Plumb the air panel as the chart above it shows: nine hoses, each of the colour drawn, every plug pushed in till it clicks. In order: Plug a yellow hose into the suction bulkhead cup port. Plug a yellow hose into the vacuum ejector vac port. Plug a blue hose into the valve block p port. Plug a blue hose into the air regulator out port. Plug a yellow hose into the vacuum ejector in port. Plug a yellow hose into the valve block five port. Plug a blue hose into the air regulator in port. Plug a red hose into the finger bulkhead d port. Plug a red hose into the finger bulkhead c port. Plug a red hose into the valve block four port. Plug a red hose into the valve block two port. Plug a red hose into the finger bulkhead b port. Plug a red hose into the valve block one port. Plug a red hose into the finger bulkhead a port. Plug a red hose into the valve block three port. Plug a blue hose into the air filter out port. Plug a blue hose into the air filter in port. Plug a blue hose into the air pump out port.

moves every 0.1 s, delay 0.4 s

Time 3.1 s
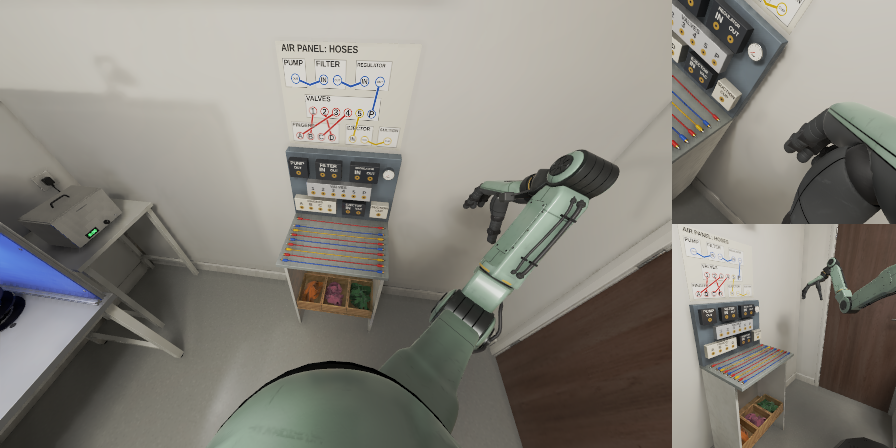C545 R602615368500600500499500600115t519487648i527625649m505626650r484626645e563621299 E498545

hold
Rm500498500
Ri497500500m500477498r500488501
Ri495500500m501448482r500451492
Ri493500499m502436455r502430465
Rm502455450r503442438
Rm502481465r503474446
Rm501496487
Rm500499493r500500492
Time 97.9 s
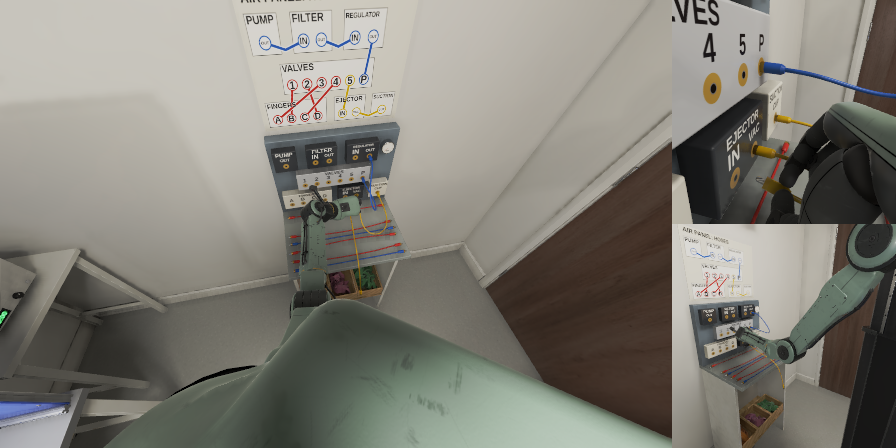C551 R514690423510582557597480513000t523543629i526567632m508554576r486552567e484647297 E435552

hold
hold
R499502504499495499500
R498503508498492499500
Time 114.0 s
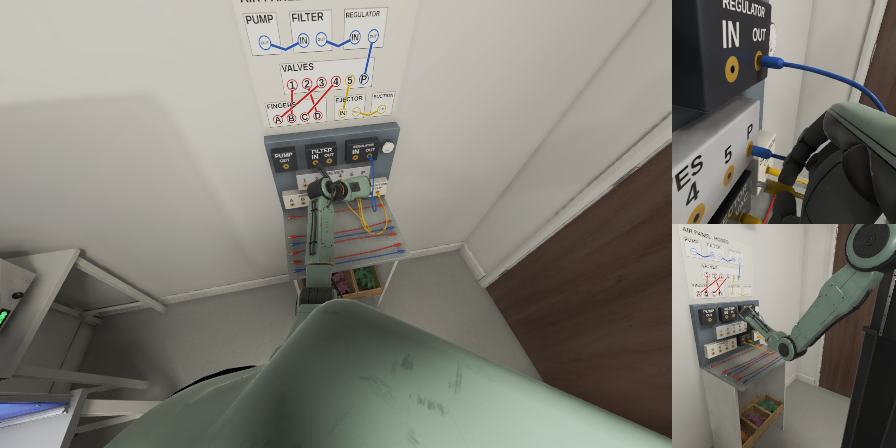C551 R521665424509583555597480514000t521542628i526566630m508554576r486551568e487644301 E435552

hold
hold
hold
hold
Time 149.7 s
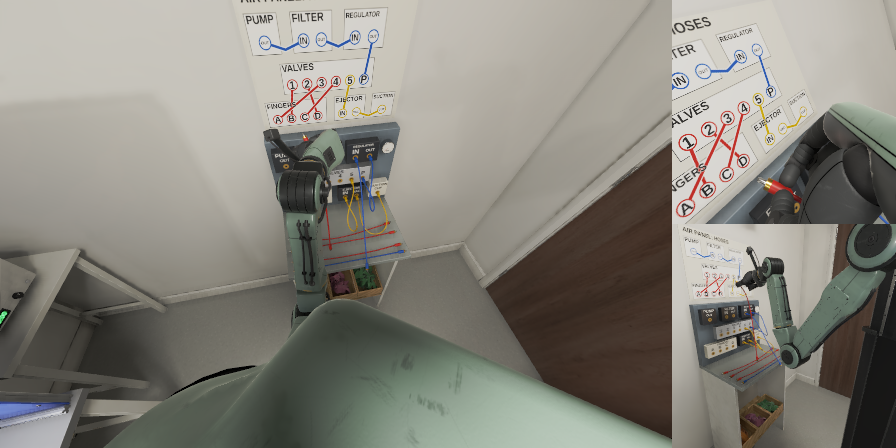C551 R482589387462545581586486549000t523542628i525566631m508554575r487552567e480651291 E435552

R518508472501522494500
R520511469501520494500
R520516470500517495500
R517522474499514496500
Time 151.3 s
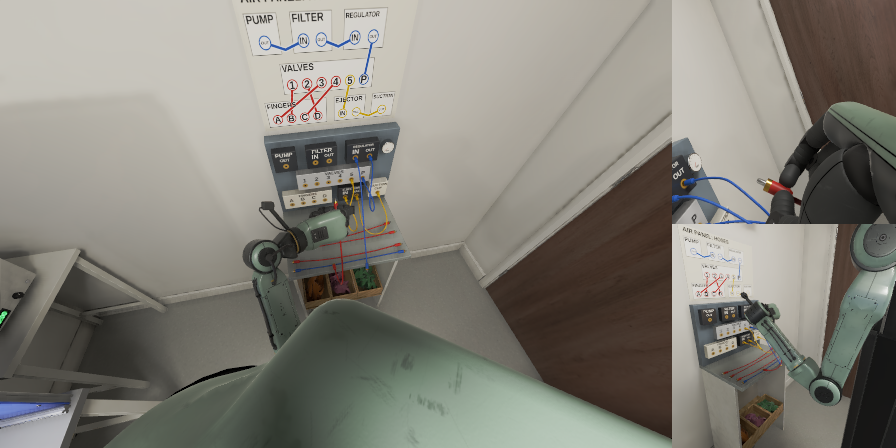C551 R500632366521549585596475490000t523542628i525566631m508554575r487552566e482665251 E435552

R494546538489493505500
R493542543488494504500i501485490
R492537546488495504500
R492533547488497504500
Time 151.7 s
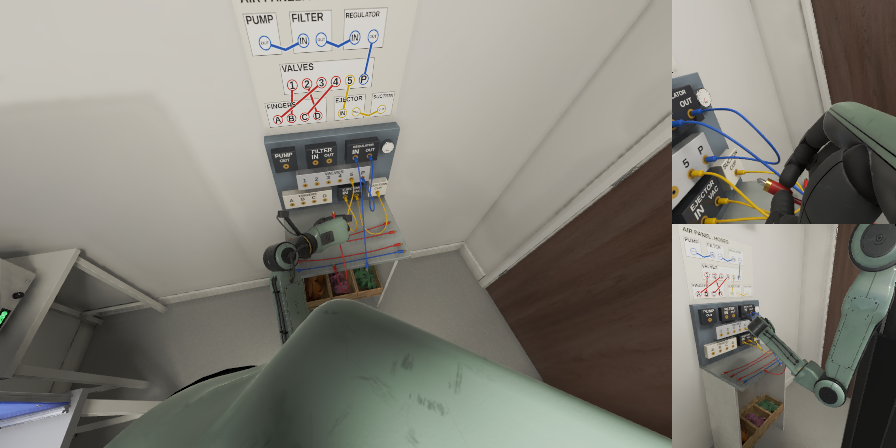C551 R498657378504561579599484507000t523542628i527566631m508554575r487552567e483665252 E435552

R492529547488498503500
R492525544489498502500
R493520540491498502500
R493515536493499502500
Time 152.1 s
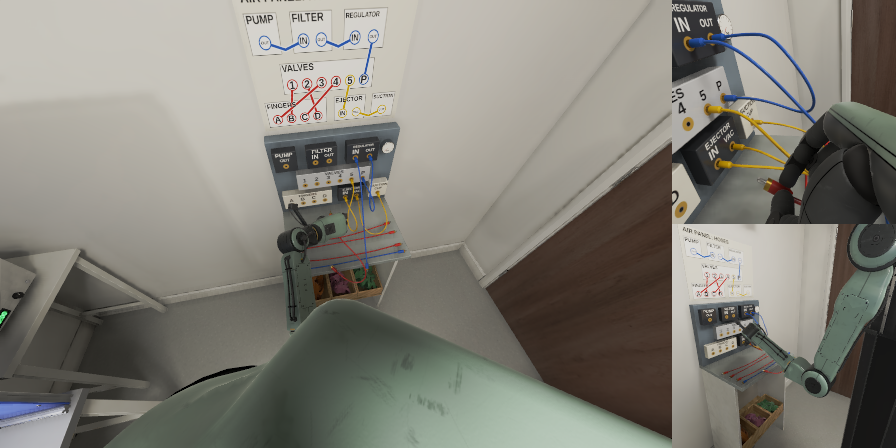C551 R495676396494574568598493516000t523542628i525566631m508554575r487552567e481661270 E435552

R495509526495499501500
R497502512
hold
Rt502513493i503487492
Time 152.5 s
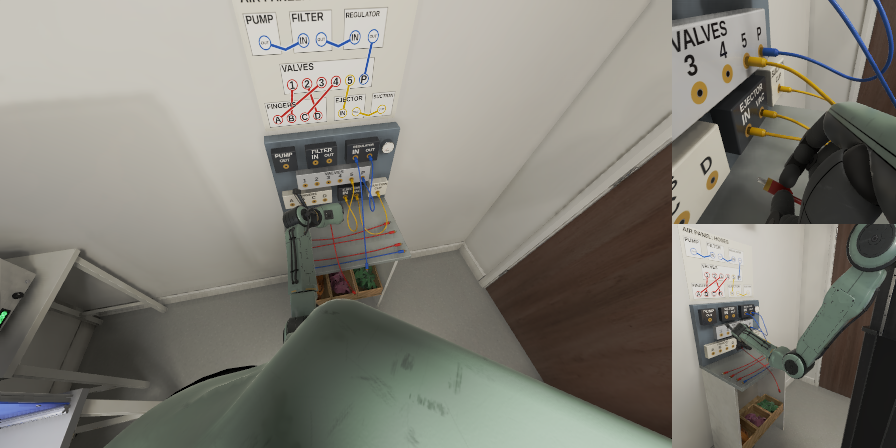C551 R492688414490583556598499519000t523542628i525566631m508554575r487552567e479651290 E435552

R500499500t501508496i502491495r500500499
Rt501506497i501494496
hold
hold
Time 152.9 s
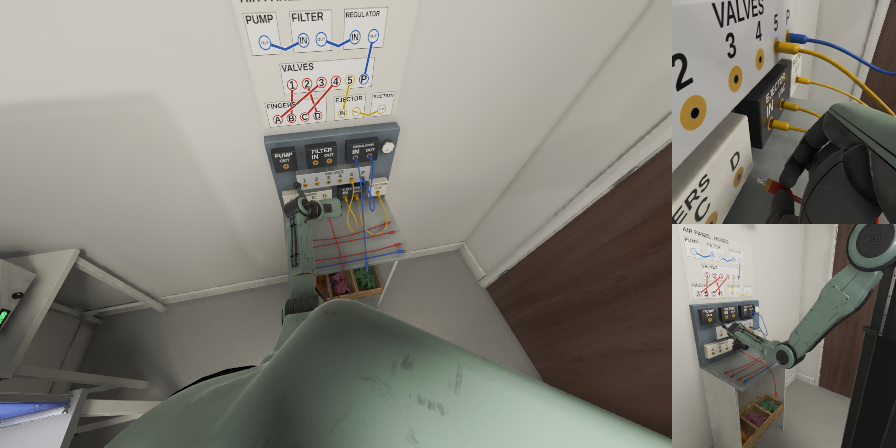C551 R491689419489584553598501519000t523542628i525566631m508554575r487552567e479649294 E435552

R499502504
R498505509501498499500
R498504511
R498501510
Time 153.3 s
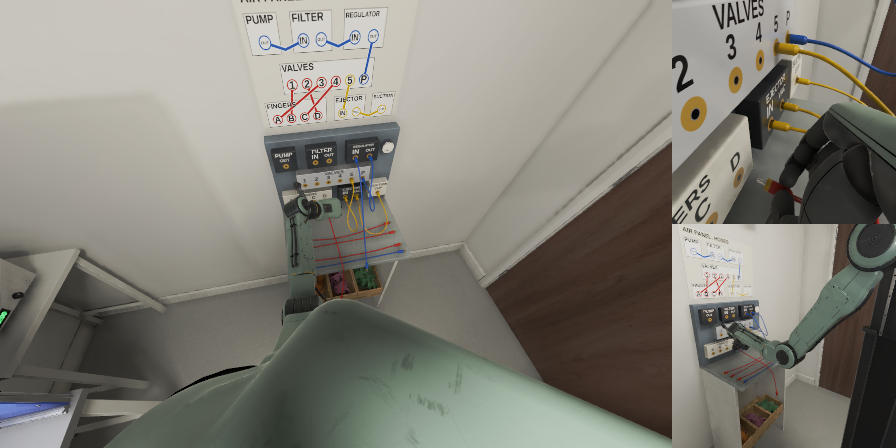C551 R491689419489584553598501520000t523542628i525567631m508554575r487552567e479649294 E435552

R498498508t501507497i502492496r500500501
R498499505t501506497i502493496
R499497503
R499494502
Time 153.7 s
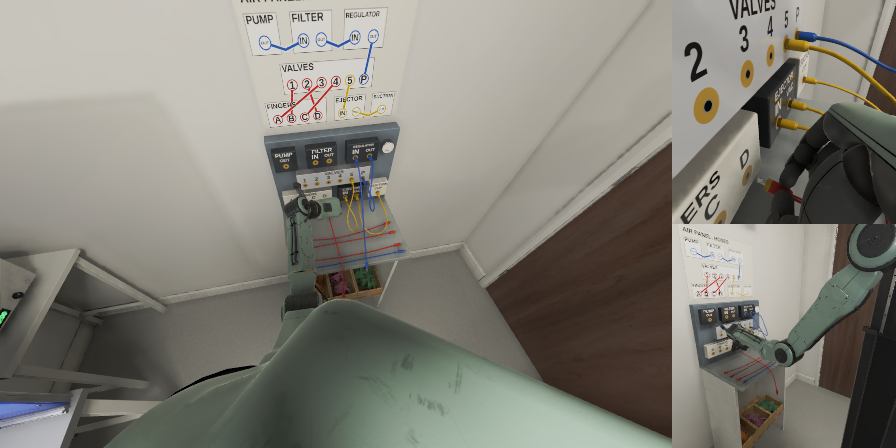C551 R490691423489584553598499521000t523542628i525567631m508554575r487552567e478647297 E435552

R499493502t501508497i501491495
R498493502t501510496i501490494
Rt502511495i502488493
R499497501t502513494i502487492
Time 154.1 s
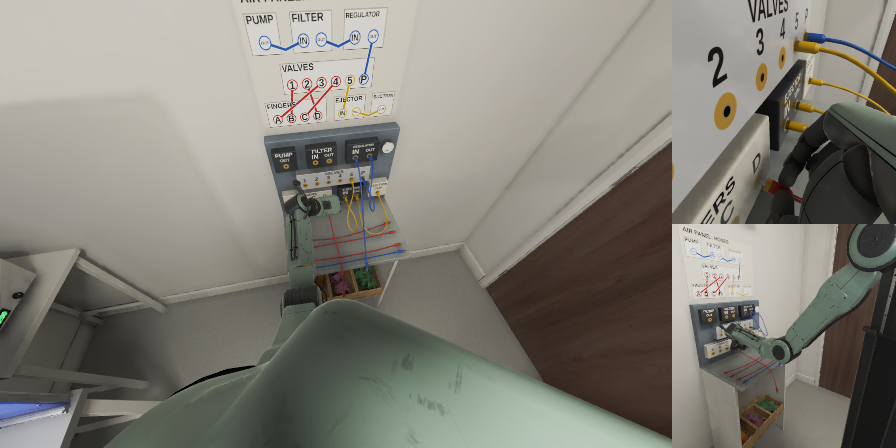C551 R490690425489584553598500521000t523542628i526567631m508554575r487552567e478646299 E435552

Rt503514492i502485490
hold
Rt504513493i503487491
Rt503515493i503485491
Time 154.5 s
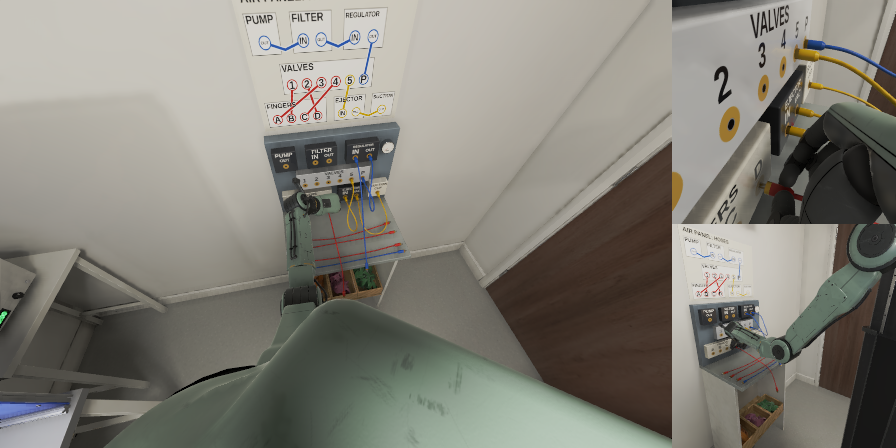C551 R490688425489584553598499521000t523542628i527567631m508554575r487552567e478645299 E435552

hold
R499500502t504520488i504480486
R497499504t504521487i504479484
R495498506t504523487i504477484
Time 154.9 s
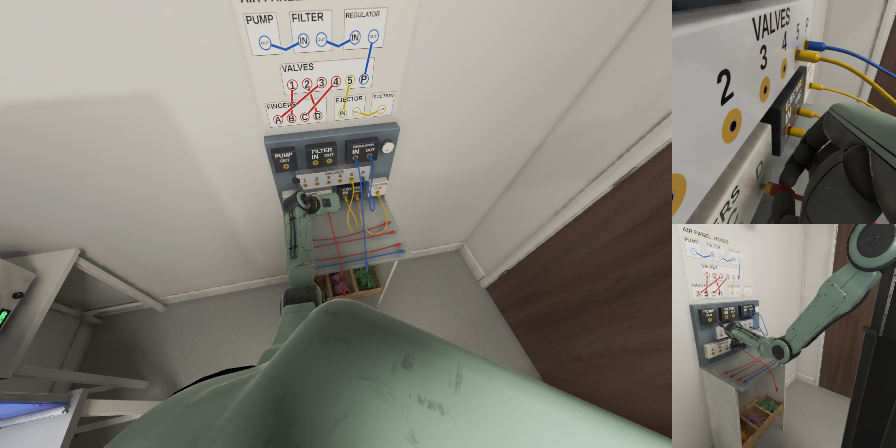C551 R489688425489584553598499521000t522542628i525567631m508554575r487552567e478645299 E435552

R496498507
R497498507
R497500507
R497501506
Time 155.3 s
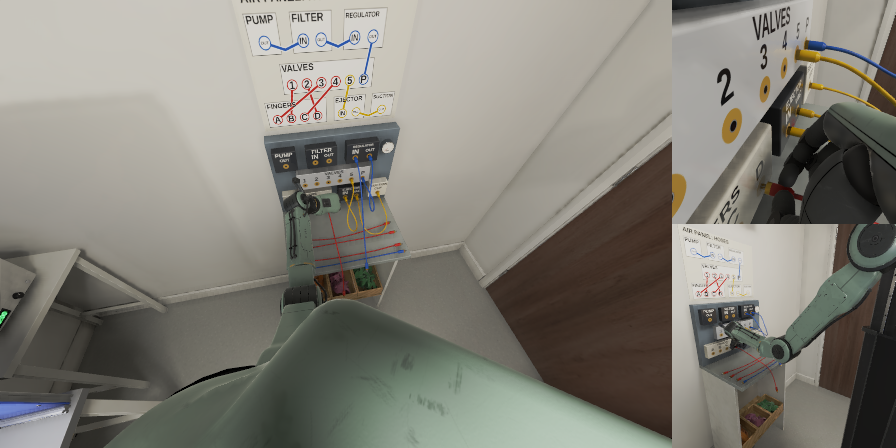C551 R489688425489584553598500521000t522542628i525567631m508554575r487552567e478645300 E435552

R497499505
R497498506
hold
hold
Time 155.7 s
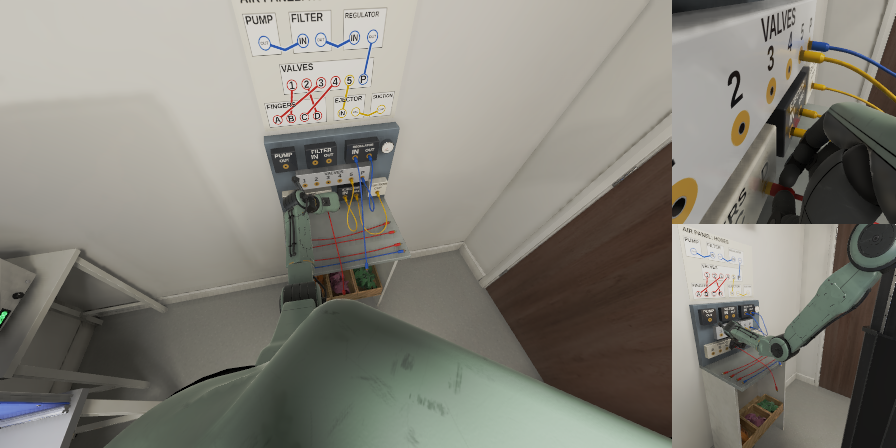C551 R489688427489584553598500521000t522543628i525567632m508554575r487552567e477644301 E435552

R496499507
hold
hold
hold
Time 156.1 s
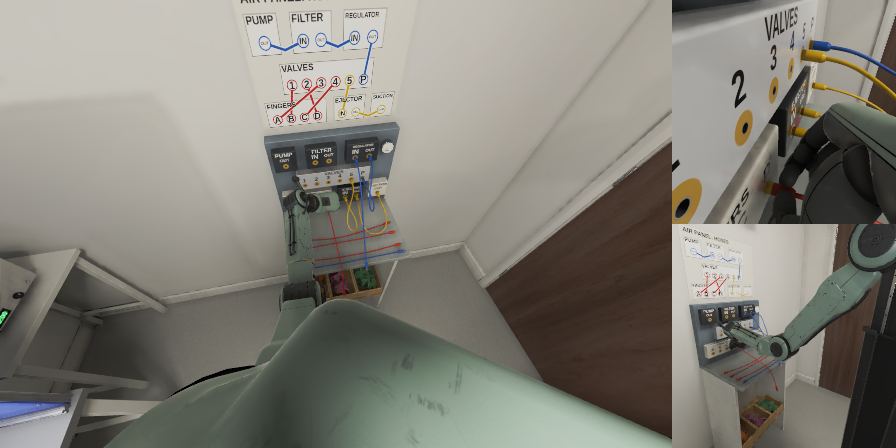C551 R489688427489584553598500521000t521543628i524567632m508554575r487552567e477643302 E435552

hold
R499500501500500500500t502513494i503486492
R498499501500499500500t500501499i500498499
Rt499499500i499500500
R497498501i499501500
R499494498t500498500i499501500
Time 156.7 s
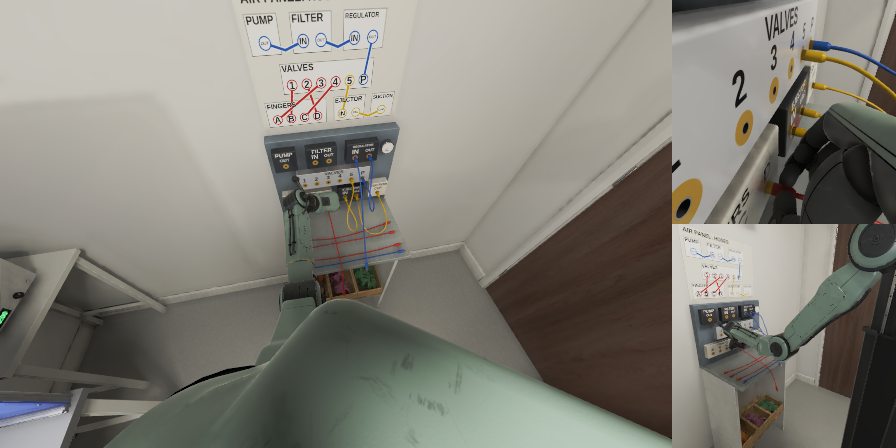C551 R489688427489584553598500520000t521543628i525567632m508554575r487552567e477644302 E435552

R500488495i500501499
R502484490t500495500i499504499
R503484487t501495500i500506499m500499506r500498505
R502491491t501497500m500498509r500497508
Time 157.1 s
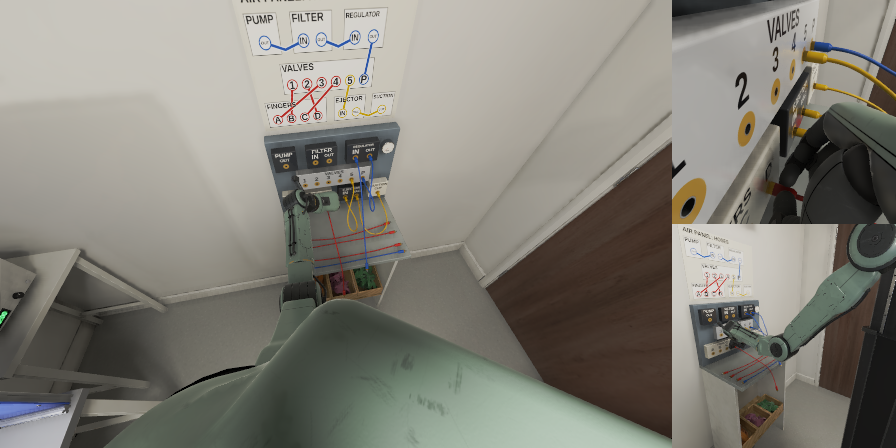C551 R488687427489584553598500521000t521543628i524569632m508554575r487552567e477644301 E435552

Rt501500500i500502499m500499510r500497508
Rm500500507r500499506
Rm500500505r500500504
R500498497500499500500t500498500i499502500r500500503
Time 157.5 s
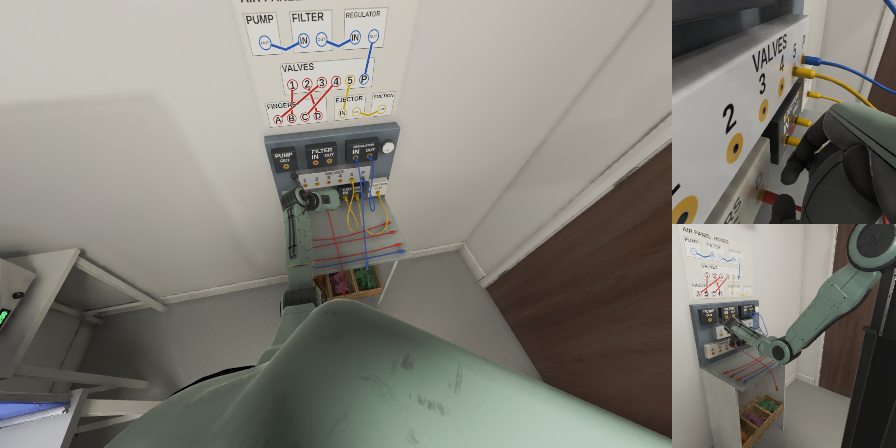C551 R489681423489584553598500521007t521538628i524574631m508553579r487550570e478647297 E435552

R497494484498493499500t500497500
R493491470495487498500i500502500m500500501
R491490464495483498500i500501500
R488492466496476498500
